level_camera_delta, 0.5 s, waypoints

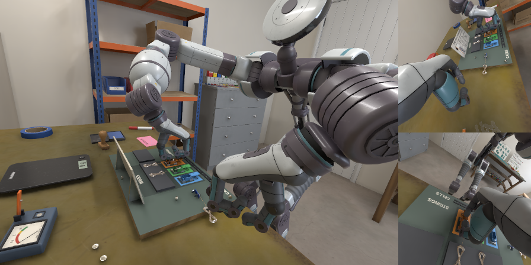R -66 326 652, -1 100 -1, 91 2 42, 3, tips 24 41 134, 27 75 136, 9 54 93. L 90 251 278, 0 100 0, 88 0 -47, 3, tips 24 -42 133, 27 -76 136, 9 -54 93. Base. Camera 357, 3 31 95, 100 -9 0

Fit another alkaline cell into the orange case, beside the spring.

R509498503507500490501t500500500m500500500 L500500500500500500501t500500500i499500500m500500500
